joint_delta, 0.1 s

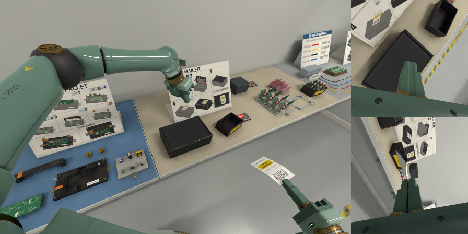R joints 41 82 -105 122 -71 -61 66, 349 -302 155, 90 40 -16, 13 12 98, 0. L joints 97 23 -105 71 122 -65 37, 596 79 244, 21 -35 -91, -44 -87 23, 0. Torso joints 444. Base. Camera 113 19 633, 68 16 -72, 23 -97 0

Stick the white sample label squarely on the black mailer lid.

R501500501497498502504499 L499496501494502499498500 B490516480
